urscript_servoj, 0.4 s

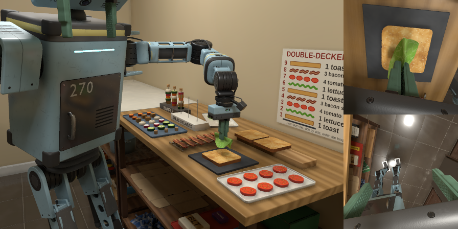R joints -10 141 48 102 -41 92 -135, 360 -240 467, 0 0 -100, 0 -100 0, 110. L joints 103 55 -109 106 87 -74 15, 439 301 95, 0 0 -100, -59 -81 0, 3. Torso joints 507. Base. Camera 854 -691 457, -53 81 -25, 84 54 0
servoj([-0.1808, 2.4678, 0.8461, 1.7878, -0.7103, 1.6120, -2.3580]) # right
rq_move(0) # right
servoj([1.7977, 0.9639, -1.8984, 1.8420, 1.5167, -1.2835, 0.2542]) # left
rq_move(248) # left
set_torso([0.507])
set_base([0.000, 0.000, 0.0000])

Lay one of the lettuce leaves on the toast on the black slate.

servoj([1.7639, 0.9250, -1.8929, 1.8339, 1.4965, -1.2601, 0.4228]) # left
rq_move(244) # left
set_base([0.000, 0.000, 0.0003])
